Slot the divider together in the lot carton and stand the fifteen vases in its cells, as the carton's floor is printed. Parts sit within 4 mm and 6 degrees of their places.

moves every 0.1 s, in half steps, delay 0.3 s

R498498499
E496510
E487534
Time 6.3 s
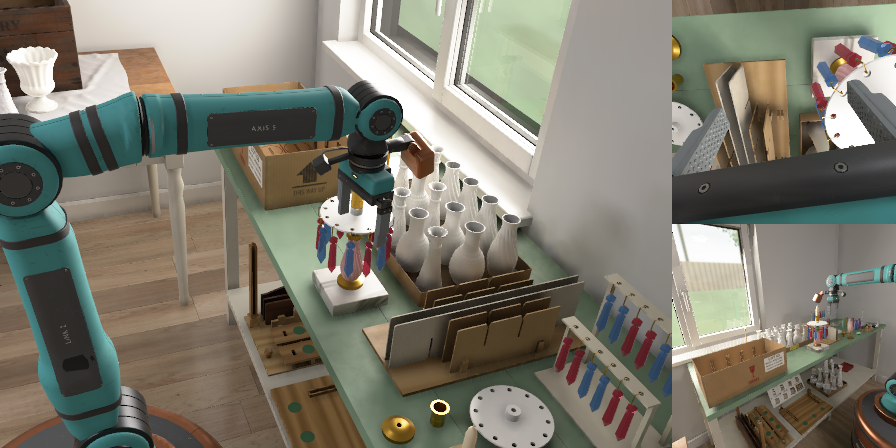C533 R521676514500600500447500585110

E474569
E461603
E452625
E450631
E455618
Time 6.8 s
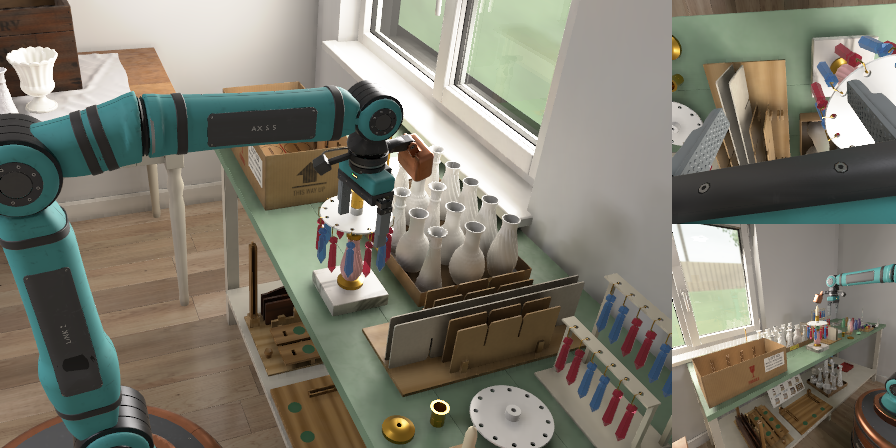C533 R521676514500600500447500585110

E466590
hold
hold
hold
hold
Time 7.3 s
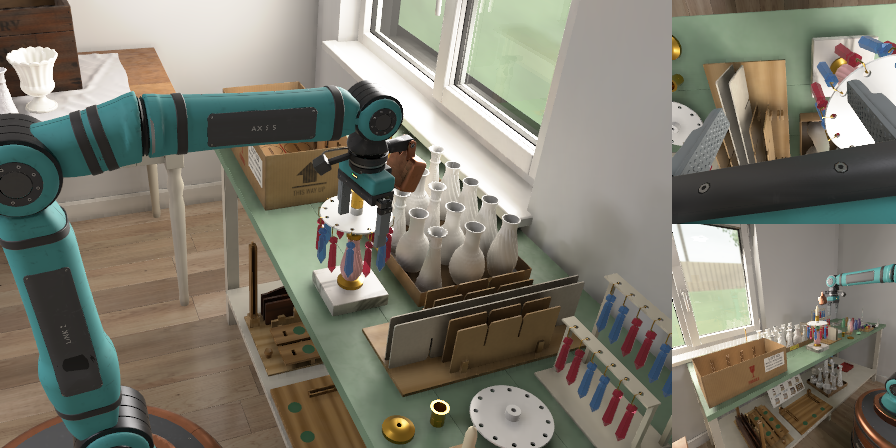C533 R521676514500600500447500585110

hold
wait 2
R514502504500502500460
R535508508500502500460
R571518514500506500460
R603528519500508500460
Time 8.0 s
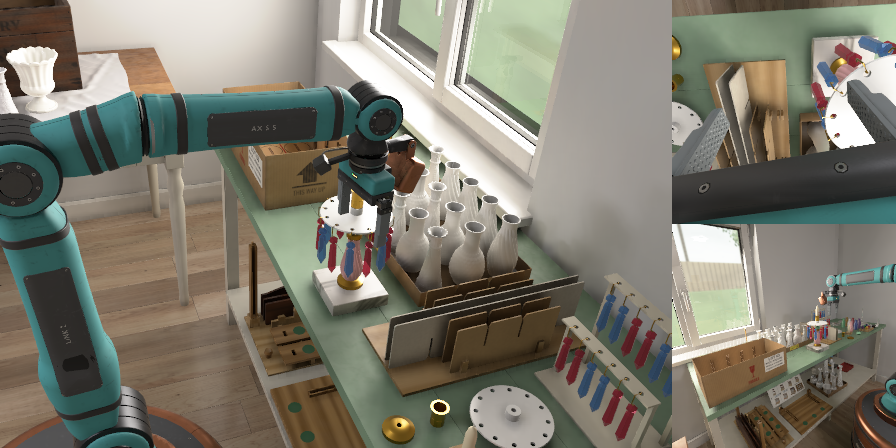C533 R521676514500600500447500585102

R630534525500510500460
R648540530500512500475
R656542530501512498500
R660542529501514498500
R657540529501512498500
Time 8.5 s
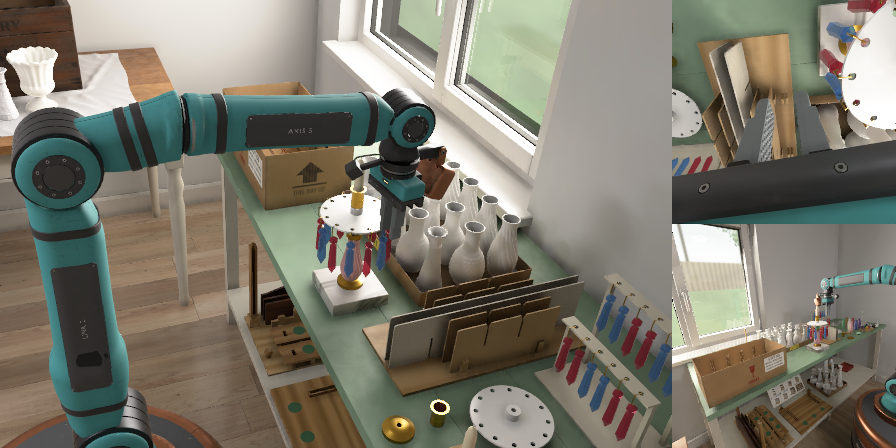C533 R541681518499600500451500587016

R651540530500512500500
R634536527498512499500
R613530522499510497500
R583520515
R556512511501504498500
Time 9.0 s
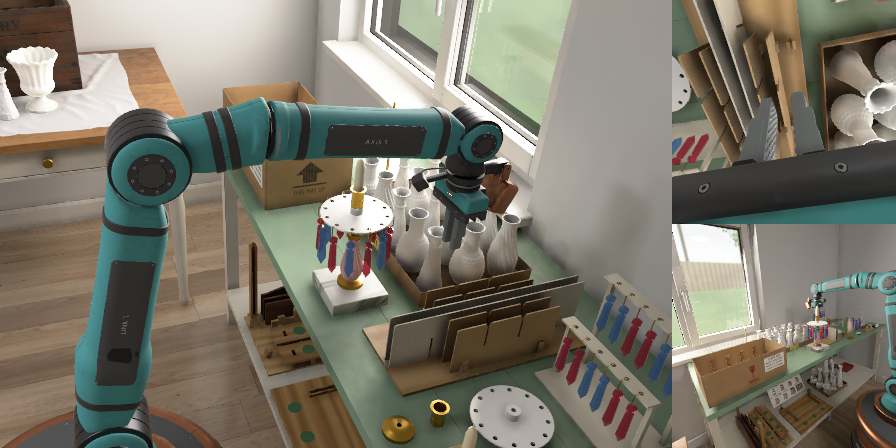C533 R572690524499600500459500591016

R532506507
hold
hold
hold
R497498501
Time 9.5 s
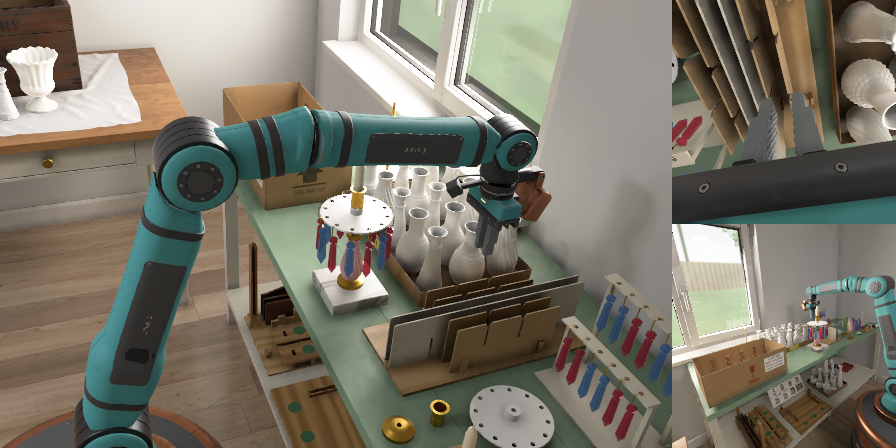C533 R584693526500600500462500593016

hold
hold
hold
R496494500
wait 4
R497516501
R497540501
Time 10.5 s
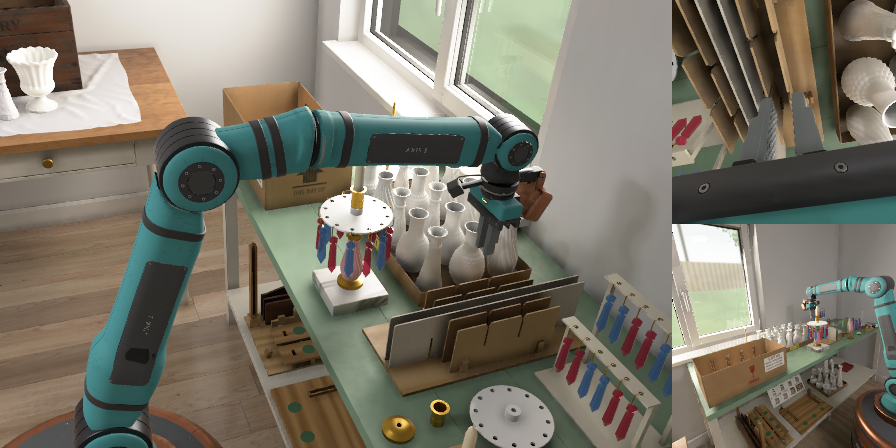C533 R584693526500600500462500593016

R497572501
R496596500
R496600500
R496592500
R497572501
R498552499
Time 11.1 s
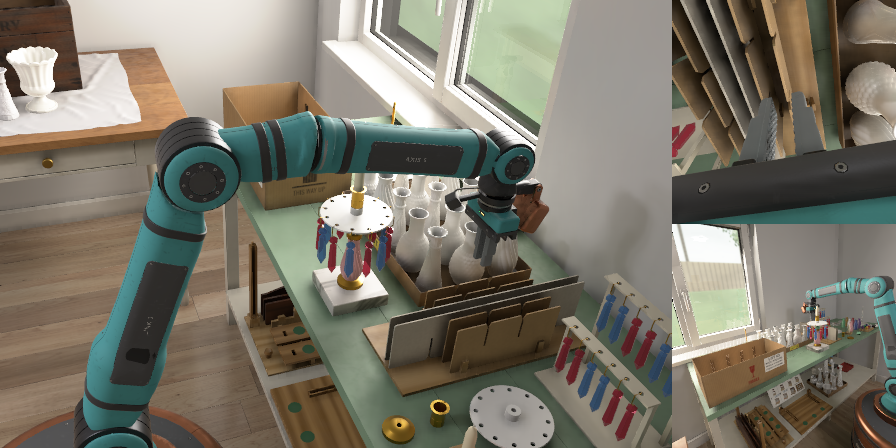C533 R584704526500600500462500593016

R498530499
hold
hold
hold
R497498501500500500484
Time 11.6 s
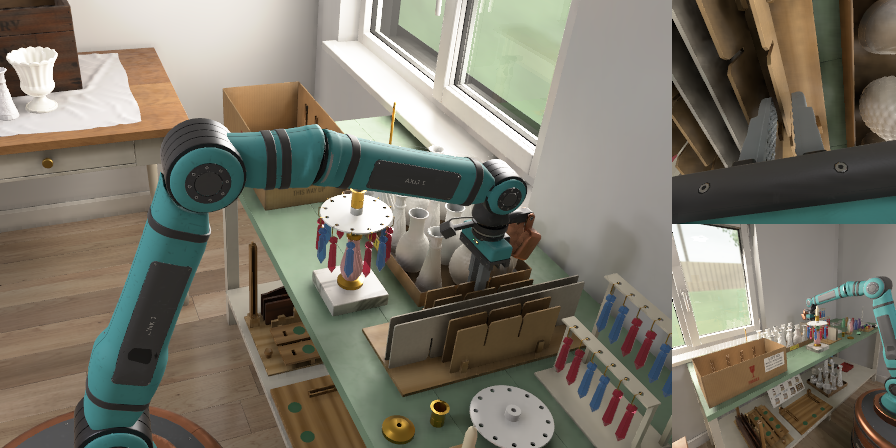C533 R583717526500600500462500593016

hold
hold
hold
hold
hold
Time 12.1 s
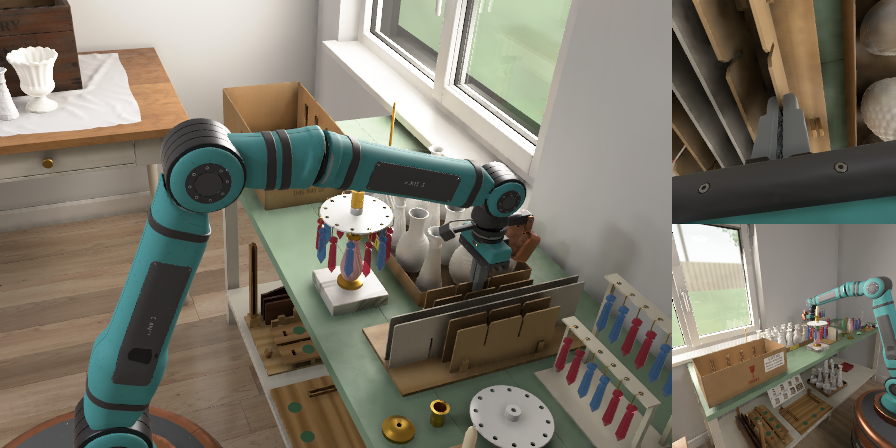C533 R583717526500600500462500593002

R497480501
R497460501
R498428499
R498402499
R498372499
R497350503
R497334512
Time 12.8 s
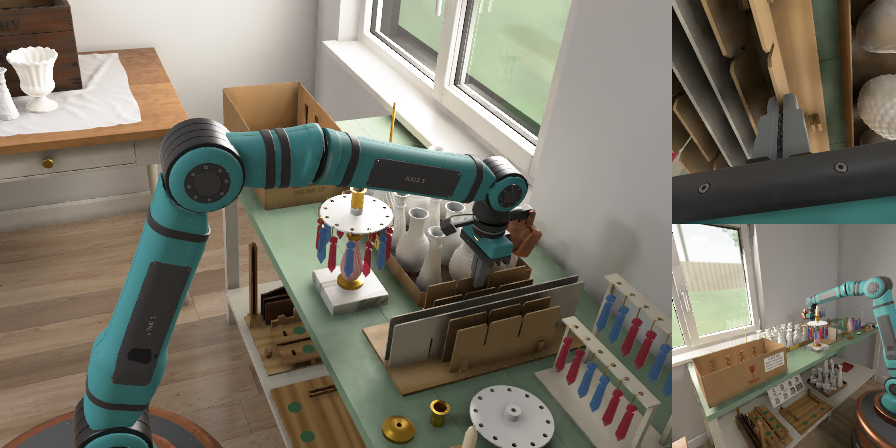C533 R583711526500600500462500593002

R497334524500498500500
R496362552500496500500
R494398573
R495438580500496500500
R495466574
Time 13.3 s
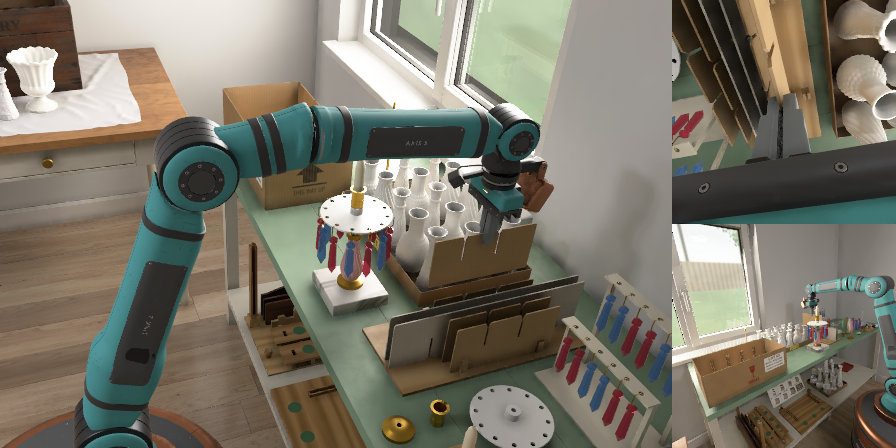C533 R584682528500600500462500592002

R496486555500498500500
R495494546
R490498557500498500500
R485496583500496500500
R472498619
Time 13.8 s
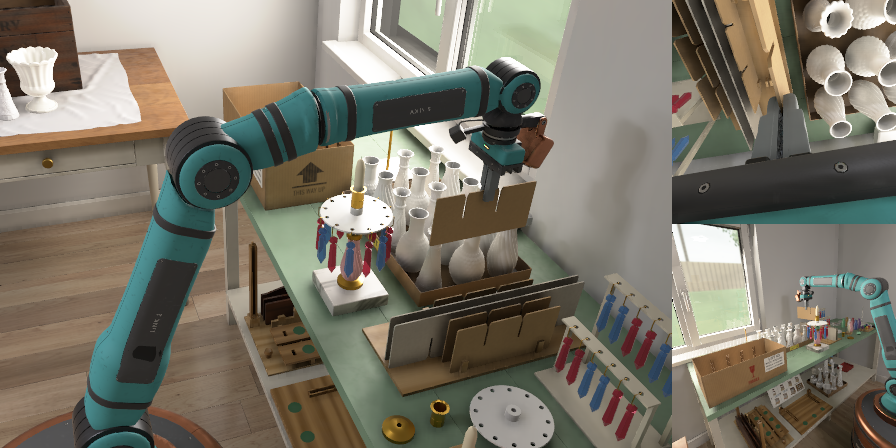C533 R583672542500600500460500592002

R458498643500494500500
R438500656500494500500
R421496657501494498500
R405498650502494501500
R393498642502494501500
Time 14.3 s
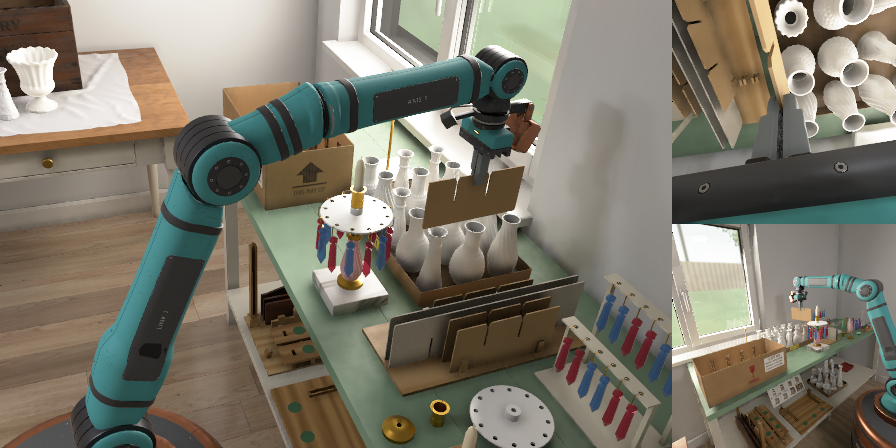C533 R579672561500600499458501591002

R382498631502494501500
R371498623502494501500
R363496614502494501500
R356496607502494501500
R351498600502494501500
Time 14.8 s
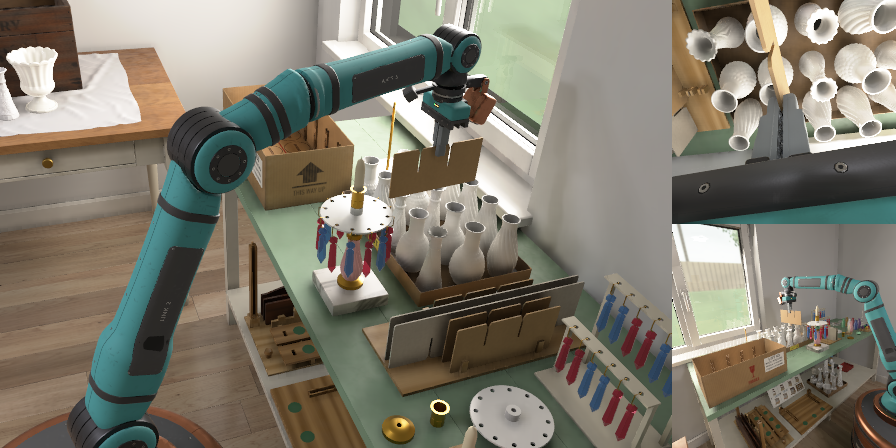C533 R560672590500600499454501589002

R347498592500494500500
R343498584500494500500
R341496577502494501500
R340498573502494501500
R339498572502494501500
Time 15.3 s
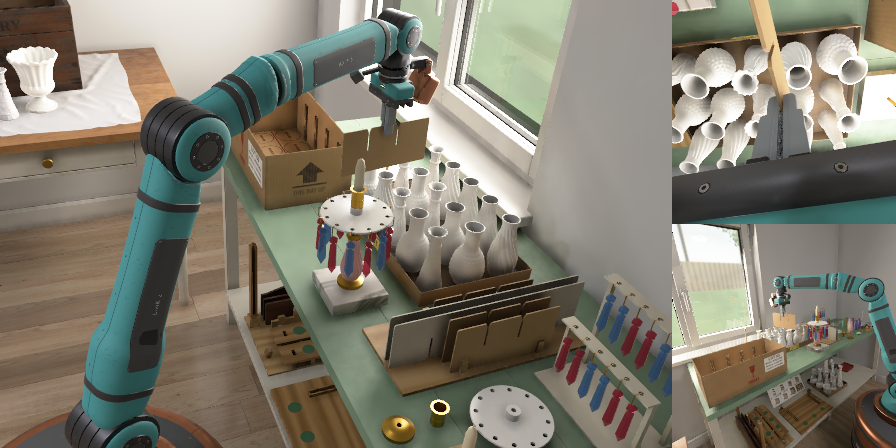C533 R532672611500600499450501587002

R337496570502494501500
R337498571502494501500
R336496570502494501500
R337496569502494501500
R339496567499494502500
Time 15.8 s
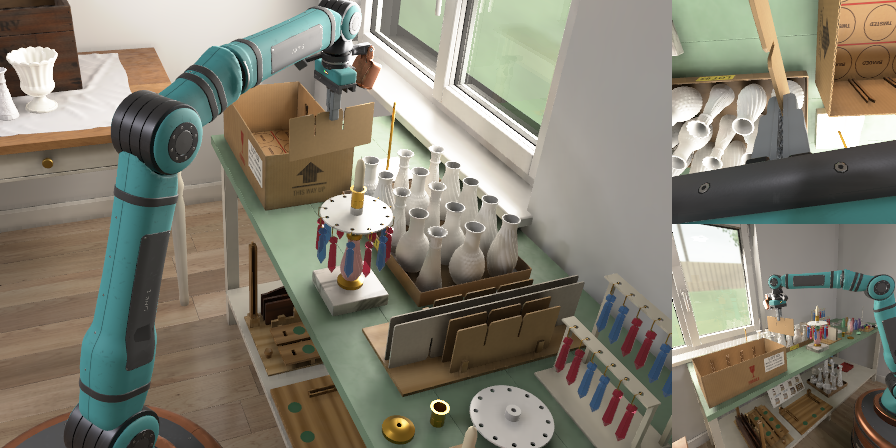C533 R500672626501600500447501585002

R344498565499494502500
R360498558499494502500
R380498548502494501500
R409496536
R438496525
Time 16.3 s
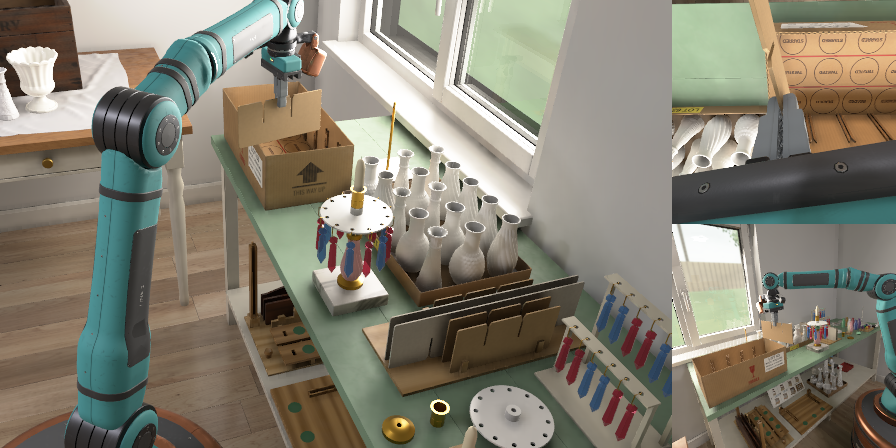C533 R469672640501600499443501582002

R465496514
hold
hold
hold
hold
